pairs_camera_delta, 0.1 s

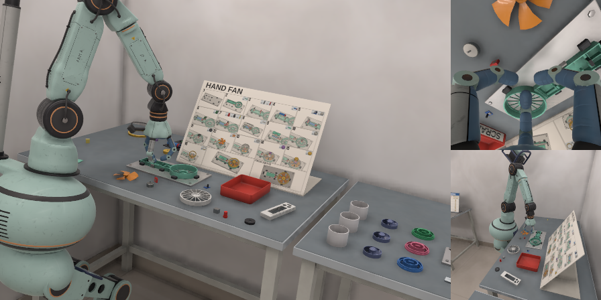R -242 37 1740, -8 95 30, 27 -27 93, 25, tips 0 -20 132, 18 10 133, -18 10 132. Base. Camera 646, 9 -95 -30

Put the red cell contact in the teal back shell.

position x=+6 y=+10 z=-19 rotation rx=+0.7 ry=-8.7 rz=-2.5 grip=-1 thumb thumb_x=+0 thumb_y=+0 thumb_z=+0 index index_x=+0 index_y=+0 index_z=-1 middle middle_x=+0 middle_y=+0 middle_z=+0 | base forward=+0 left=+0 turn_left=+0.0
